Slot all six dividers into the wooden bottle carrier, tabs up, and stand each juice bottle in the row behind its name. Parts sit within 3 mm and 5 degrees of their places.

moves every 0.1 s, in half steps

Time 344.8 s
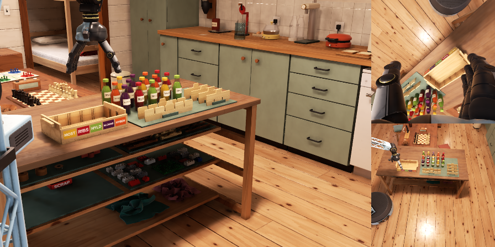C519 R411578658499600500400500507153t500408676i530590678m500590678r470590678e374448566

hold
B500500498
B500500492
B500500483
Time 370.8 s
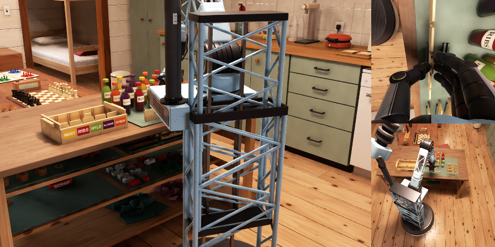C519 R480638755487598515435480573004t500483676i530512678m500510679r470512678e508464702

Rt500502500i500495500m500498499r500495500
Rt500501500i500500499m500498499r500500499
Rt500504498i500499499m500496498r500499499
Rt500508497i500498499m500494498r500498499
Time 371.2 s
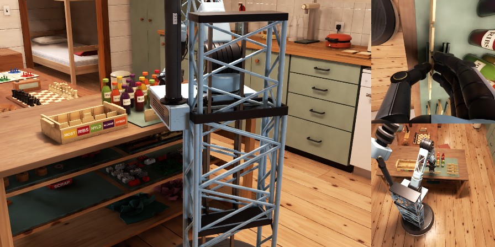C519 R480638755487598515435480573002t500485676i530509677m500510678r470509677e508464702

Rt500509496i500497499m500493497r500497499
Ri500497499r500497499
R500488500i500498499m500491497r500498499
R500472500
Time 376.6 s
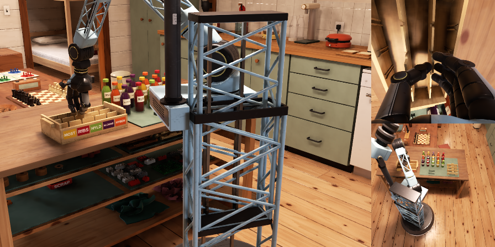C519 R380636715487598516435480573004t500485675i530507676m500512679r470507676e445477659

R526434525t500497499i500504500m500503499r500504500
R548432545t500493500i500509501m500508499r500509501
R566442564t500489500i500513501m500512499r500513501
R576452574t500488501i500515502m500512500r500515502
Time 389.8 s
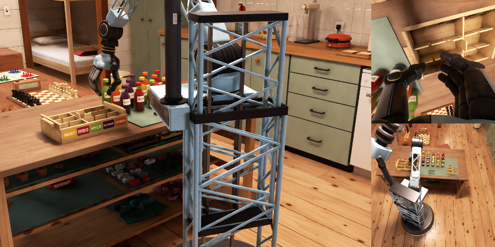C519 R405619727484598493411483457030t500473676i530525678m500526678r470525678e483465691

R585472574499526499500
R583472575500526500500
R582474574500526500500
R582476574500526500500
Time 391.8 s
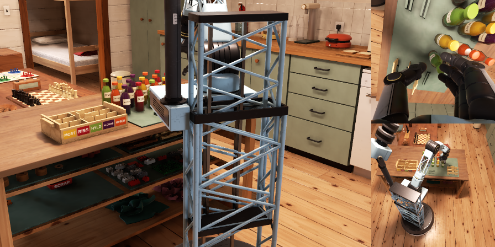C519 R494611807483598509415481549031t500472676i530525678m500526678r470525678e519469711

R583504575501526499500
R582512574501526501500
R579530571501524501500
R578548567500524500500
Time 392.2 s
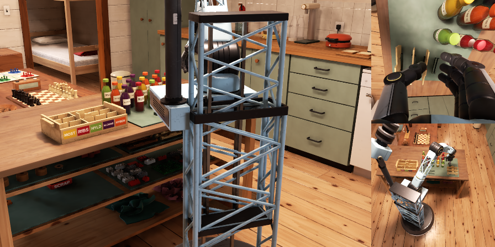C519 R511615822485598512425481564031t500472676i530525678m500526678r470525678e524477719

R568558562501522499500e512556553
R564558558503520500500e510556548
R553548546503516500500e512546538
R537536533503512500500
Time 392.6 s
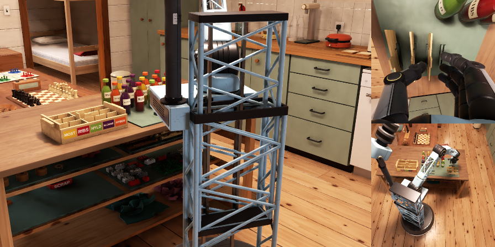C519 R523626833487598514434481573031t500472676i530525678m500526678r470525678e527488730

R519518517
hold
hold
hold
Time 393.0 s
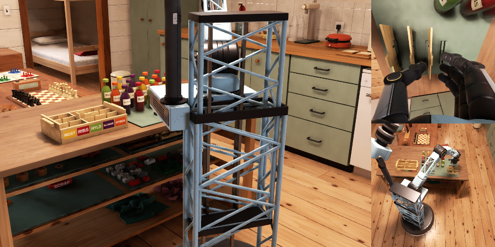C519 R525628835487598515436480574031t500472676i530525678m500526678r470525678e528490732

R497514500t500502500i500499500m500498500r500498500
R499528501t500505500i500496500m500495500r500495500
R499540501
R500542500t500505500i500496500m500495500r500495500
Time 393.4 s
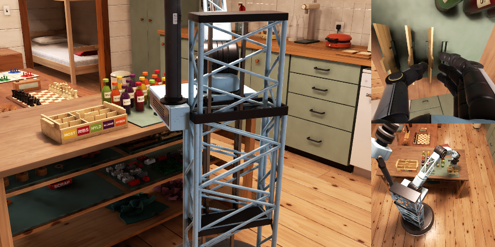C519 R525634835487598515436480574023t500476676i530522678m500522678r470521678e528493733

R500536500t500505500i500496500m500495500r500495500
R499524501t500505500i500496500m500495500r500495500
R500512500t500505500i500496500m500495500r500495500
R499504499t500505500i500496500m500495500r500495500
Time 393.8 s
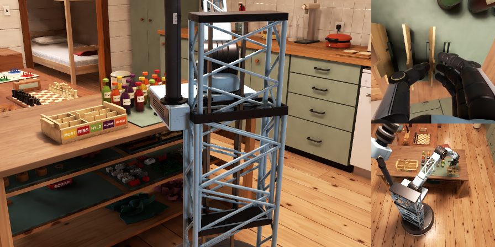C519 R525638835487598515436480574012t500481676i530518678m500517678r470515678e529496736

Rt500505500i500496500m500495500r500495500
Rt500505500i500496500m500495500r500495500
Rt500505500i500496500m500495500r500495500
Rt500505500i500496500m500495500r500495500
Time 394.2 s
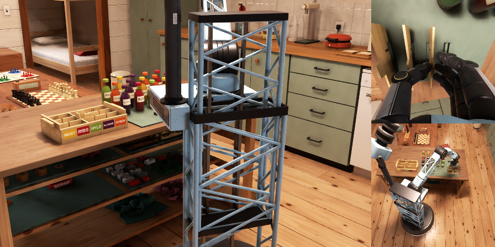C519 R525638835487598515436480574003t500486676i530514678m500512678r470510678e529496735

Rt500499500i500496501m500499500r500496500
Rt500499500i500496501
Ri500495500m500500499
Rt500504499i500499499m500497499
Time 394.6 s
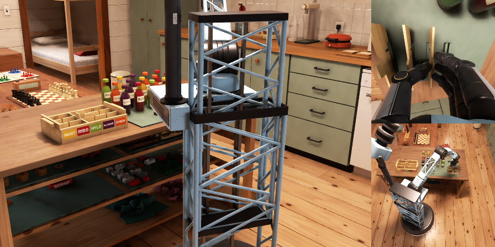C519 R525638835487598515436480574004t500485676i530509678m500512679r470507678e529496735

Rt500507498i500499499m500495499r500497499
Rt500511496i500498498m500493498r500496498
R500496500r500496498
R500480500i500497499m500491497r500496499
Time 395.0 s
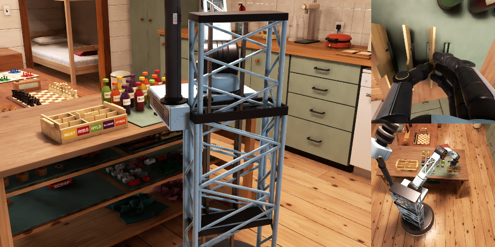C519 R525638835487598515436480574000t500489675i530507676m500512679r470503677e529496735

R499458499r500498499
R493428493500502500500
R486406486499506499500r500499500
R476392478499508499500m500490496
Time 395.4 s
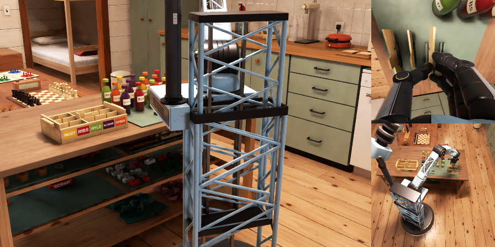C519 R523622833488598515437480576000t500489675i530506676m500512679r470501676e527488730

R468390472500510500500
R464392468499512501500
R463394467499512501500
R449414452499516499500
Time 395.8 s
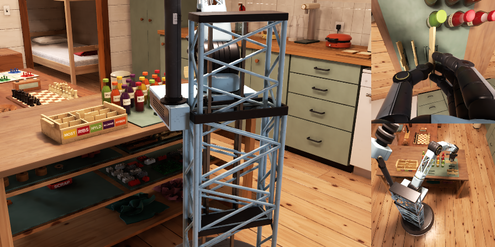C519 R515600827488598517444480580000t500489675i530506676m500512679r470501676e522474717

R433440439499522499500e444448432
R417470427497526500500
R411490424499528501500
R411500422500530500500
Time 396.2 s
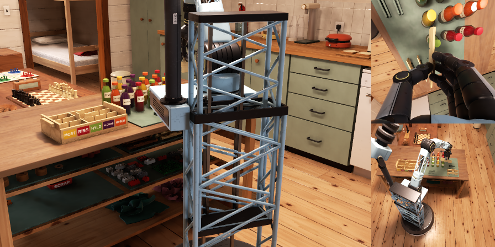C519 R499595812492598518460480590000t500489675i530506676m500512679r470501676e511464703

R411500419499530499500
R408498419499530499500
R410500420499530499500
R413500423500528500500
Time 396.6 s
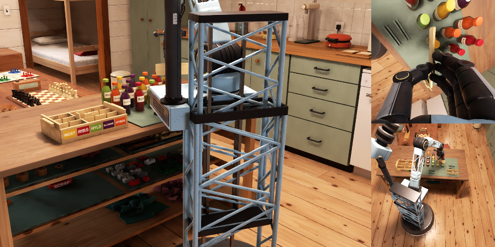C519 R481595795497598520481480596000t500489675i530506676m500512679r470501676e499459690

R414500422499528501500
R417500425499528501500e464486448
R414500425500528500500e464488451
R414500425499528499500
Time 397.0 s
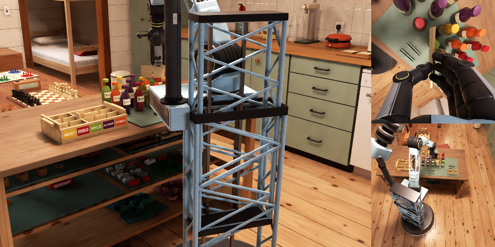C519 R463595779500598520500480598000t500489675i530506676m500512679r470501676e491456679

R414498425499528499500
R415500423499528501500
R411500422499528501500
R410500420500528500500
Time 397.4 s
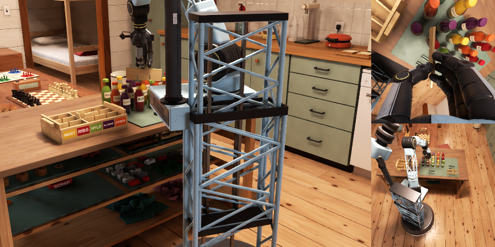C519 R446594763504598519520480596000t500489675i530506676m500512679r470501676e482455669

R410502420499530499500
R411506419499530499500m500489496
R413512423500530500500
R413522423500528500500
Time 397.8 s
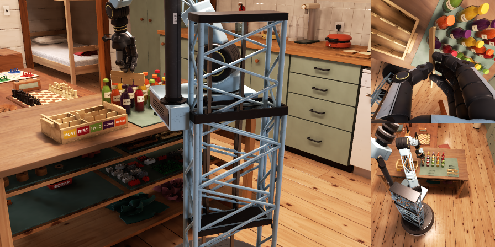C519 R427596747508598518540480589000t500489675i530506676m500512679r470501676e472457658

R414532425499528501500
R415538426499528501500
R418540426499528501500
R417540425500526500500
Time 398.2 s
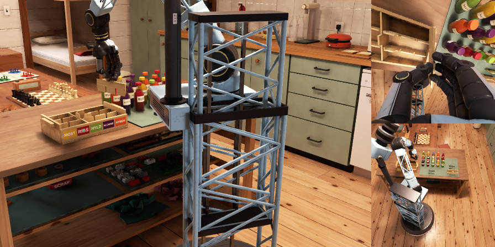C519 R410604731512598516557480580000t500489675i530506676m500512679r470501676e460462651

R417540425500526500500
R418542429499526501500
R422544430499526501500e440546460
R440546446499520501500e447544468
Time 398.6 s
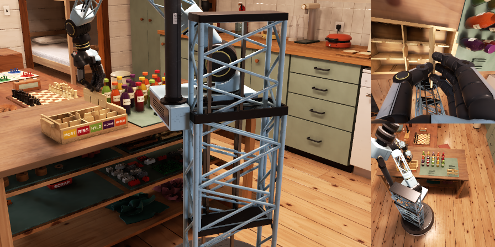C519 R394613717515598513571480568000t500489675i530506676m500512679r470501676e447471643

R463546464500512500500e459536484
R485534487
R494514497500502503500
R499502499
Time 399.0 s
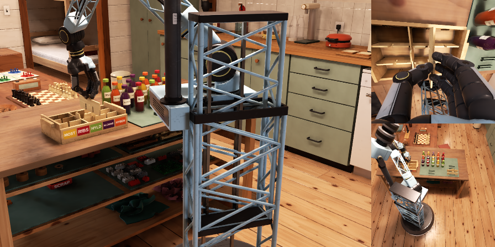C519 R390619714515598513574480564000t500489675i530506676m500512679r470501676e442476641

hold
hold
hold
R500510500
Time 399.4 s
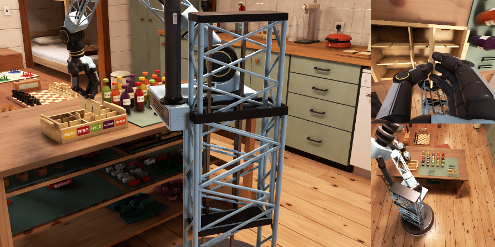C519 R390619714515598513574481565000t500489675i530506676m500512679r470501676e442476641

R500524503501500499500
R497532503t500507498m500488495
R497532503
R501532501
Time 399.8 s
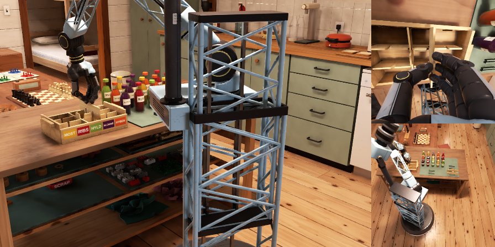C519 R390625714515598513574480564000t500489676i530506676m500512679r470501676e439479642

R501536501
R500542500500500500500
R500548500
R500546500
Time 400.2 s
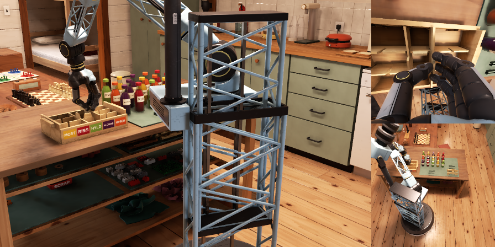C519 R390633714516598513574479564000t500489676i530506676m500512679r470501676e435484643

R500538500
R500522500
hold
R501502501
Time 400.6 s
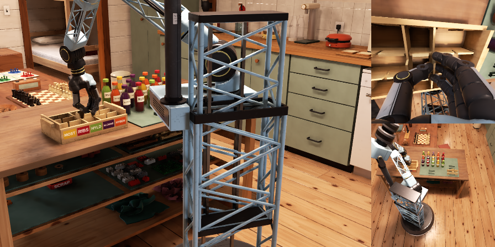C519 R390638714516598513574480564000t500489676i530506676m500512679r470501676e432487644

hold
Rt500505498i500499500m500490497
R500504500t500502499m500497499
Rt500499500i500501500m500501500
Rr500501500
R501498501t500498500i500502500m500500499r500502500
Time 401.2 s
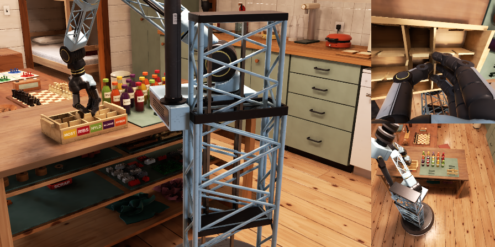C519 R390639714516598513574480564003t500488676i530506676m500514680r470501676e432487644

R501476501i500502500m500500499
R507452504500498500500t500497500i500504500m500503500r500504500
R528432520500492500500t500493500i500508501m500506500r500510501
R553430538499484499500t500490500i500512501m500508499r500515501
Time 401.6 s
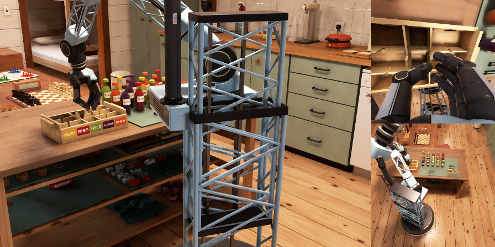C519 R392630716515598514572480566008t500485676i530510676m500517679r470505676e437482644

R575440555499478499500t500489500i500514501m500509499r500516501
R586452564500474500500t500490500i500513501m500508499r500515501
R590458566500472500500i500508501m500505500
R590458569500472500500m500502500r500506501
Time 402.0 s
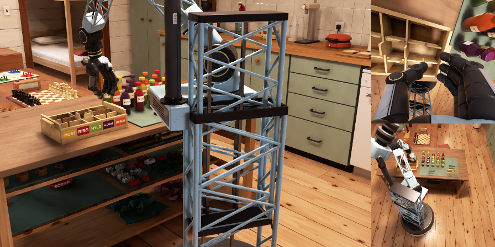C519 R408620728512598516559480578028t500474676i530524678m500526678r470523678e450470651

R590460569501474499500
R592464567500474497500
R593472569499472499500
R595482570500472500500
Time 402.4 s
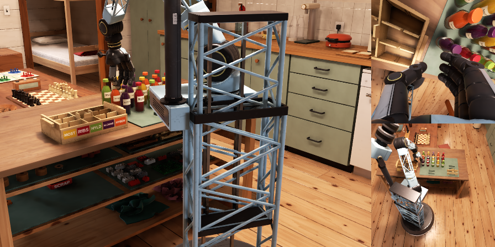C519 R427612742509598518542480588030t500473676i530525678m500526678r470525678e464462660

R596492571500472500500
R595496570501472499500
R593498569501472499500e550490546
R589498567500474500500e548492545
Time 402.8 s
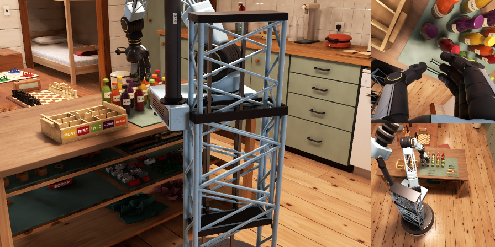C519 R446611757506598519523480595030t500473676i530525678m500526678r470525678e475459670

R586498564500474500500e547496546
R586500564500474500500e539500540
R588502563500474500500e529504539
R592502567500474500500e525508540
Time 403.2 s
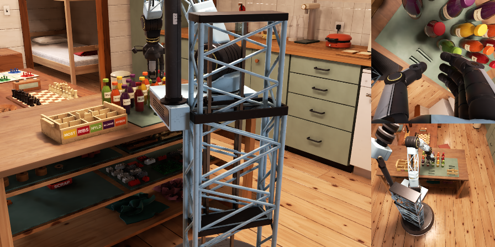C519 R464611770502598520505480598030t500473676i530525678m500526678r470525678e483459679

R593506571500472500500e524512546
R596510571500470500500e524518551
R593512569501472499500e523520553
R589512564501474499500e520522553
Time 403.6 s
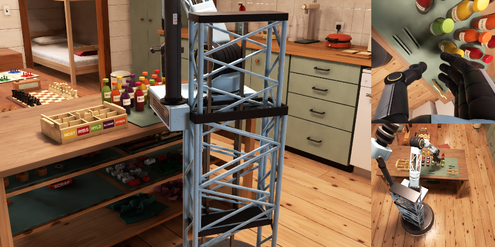C519 R483613784498598519485481597030t500473676i530525678m500526678r470525678e488462690

R585512563501474501500e531522556
R585514563501474501500e550520561
R588514566500474500500
R588518566500474500500
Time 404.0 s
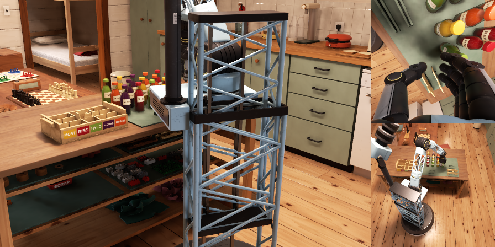C519 R500616797494598518468481593030t500473676i530525678m500526678r470525678e497467702

R588524566500472500500
R592528567503472500500
R593530569501472501500
R590530569501474501500
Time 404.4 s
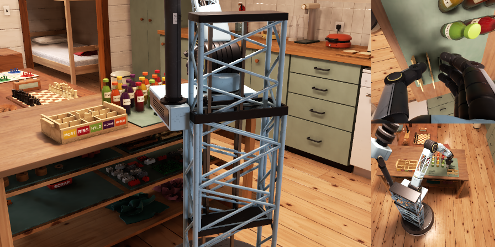C519 R519621811490598517450481584030t500473676i530525678m500526678r470525678e512474716

R586530564500474500500e564550558
R572524553501478499500e551544545
R554518539503484500500e540534533
R529510522501492501500e525518518
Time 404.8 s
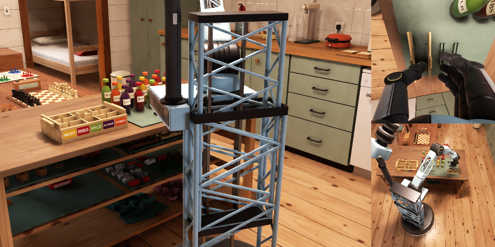C519 R534627823488598515437481575030t500473676i530525678m500526678r470525678e523484726

hold
hold
R499498499
R500500500t500502500i500499500m500499500r500498500
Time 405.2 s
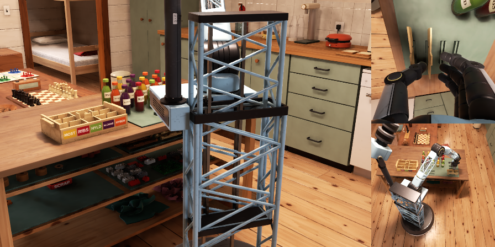C519 R535627824487598515436480575030t500473676i530525678m500526678r470525678e525484727

R500512500t500506500i500495500m500495500r500495500
R499526501501498499500
R499538501t500506500i500495500m500495500r500495500
R499544501t500506500i500495500m500495500r500495500
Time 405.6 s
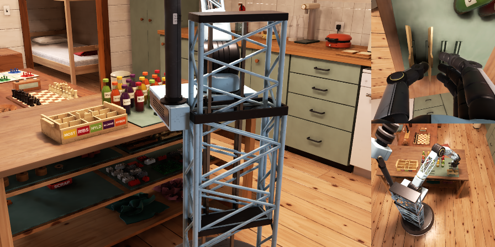C519 R535632824488598515436480574020t500478676i530521678m500521678r470520678e525487729

R499536499t500506500i500495500m500495500r500495500
R500526500t500506500i500495500m500495500r500494500
R500514500t500506500i500495500m500495500r500494500
Rt500506500i500495500m500495500r500494500
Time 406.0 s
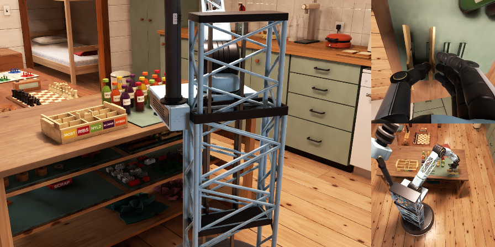C519 R535638824488598515435481574009t500484676i530515678m500516678r470514678e526490731

Rt500506500i500495500m500495500r500494500
Rt500505500i500495500m500495500r500494500
Rt500501500i500495500m500499500
Rt500503498i500499499m500498499r500499499
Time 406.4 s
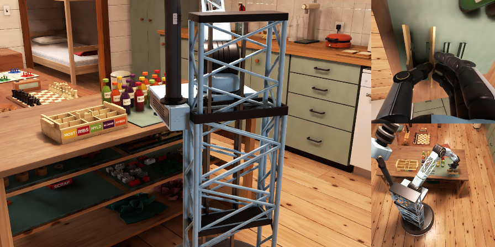C519 R535638824488598515436480574002t500488677i530510678m500513679r470508679e526490731

Rt500506497i500499499m500496498r500499499
Rt500510495i500498498m500493497r500497498
R500496500
R499482499i500497499m500492497
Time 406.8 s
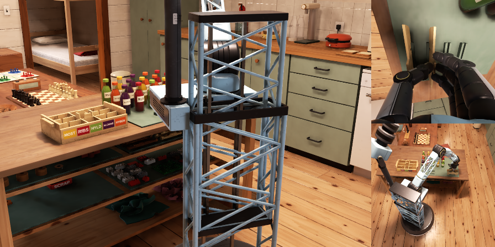C519 R535638824488598515436480574001t500490675i530508677m500514679r470506677e526490731

R496462496500498500500
R481442483500494500500i500499500
R460430467499488501500m500491497
R436434450499482501500
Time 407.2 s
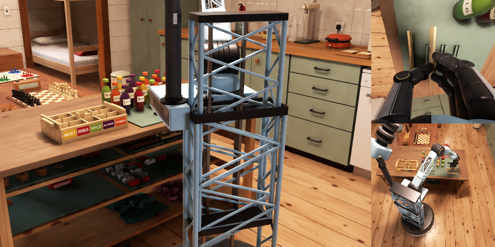C519 R531627821487598515433480571000t500491675i530506676m500514679r470505676e524482725

R421444440500480500500e466444444
R414454436499478499500
R411452433499476499500
R414454433497476500500
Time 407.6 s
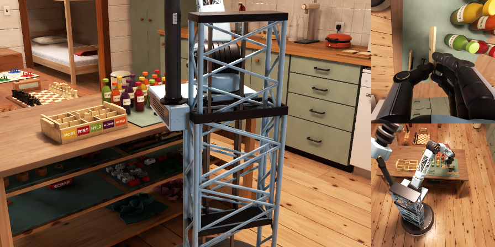C519 R514617808485598513422480560000t500491675i530506676m500514679r470504676e518471713

R414454433499476501500
R412454434499476501500
R412452434499476499500
R414452433499476499500
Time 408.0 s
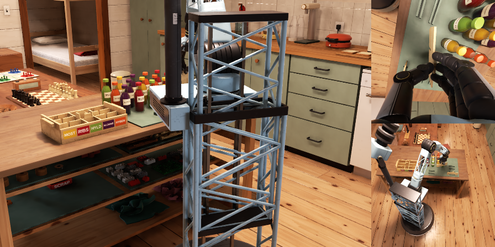C519 R496607794483598510413480546000t500491675i530506676m500514679r470504676e514462700

R411454433497476500500t500506498m500490496
R414456433499476501500e479470443
R412456434499476501500
R410466431497476500500
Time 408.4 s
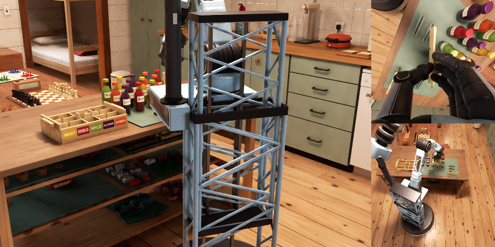C519 R478598780482598507407480530000t500491675i530506676m500514679r470504676e510455688

R408476430497476500500
R408490430499476501500
R407496429500474500500
R407500429500474500500
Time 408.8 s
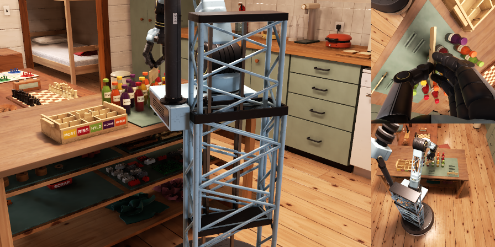C519 R459595765481598503403481514000t500491675i530506676m500514679r470504676e506452681

R405500427499474501500
R405500427499476501500
R404500429499474501500
R404500429499474499500
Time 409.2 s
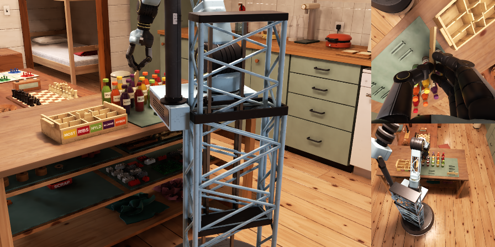C519 R440595750481598500402481496000t500491675i530506676m500514679r470504676e502452677

R407502429499474499500
R407506429499476501500e463506488
R408514430500476503500
R408524430499474501500
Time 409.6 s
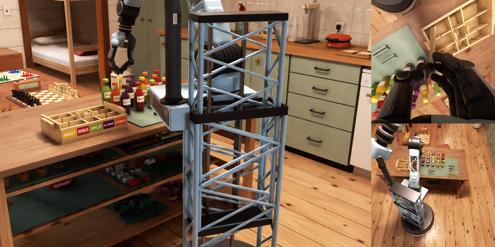C519 R420596735481598496404481478000t500491675i530506676m500514679r470504676e494453674

R411532430499474501500
R412536432500476500500
R410534431501476501500
R408536430499476501500
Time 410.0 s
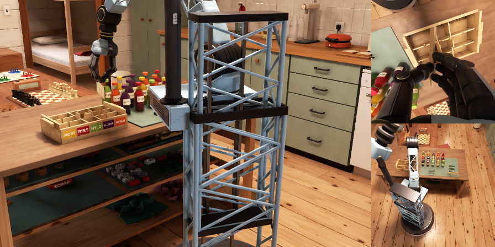C519 R402603721483598493410481462000t500491675i530506676m500514679r470504676e484457676

R410536431499476501500
R411536433499476501500m500489496r500499500
R411536430501476501500e435534496
R415540432501478501500e434536494
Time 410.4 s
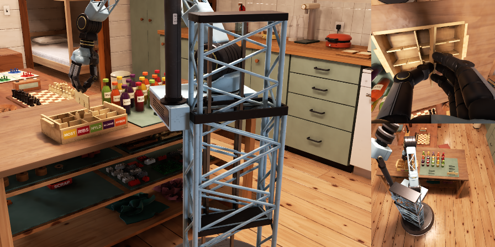C519 R386610708484598489416481448000t500491675i530506676m500514679r470504676e471464677

R418540434500478503500e435538496
R433534450499482501500e448536500
R451526464500486500500e462528501
R475516480
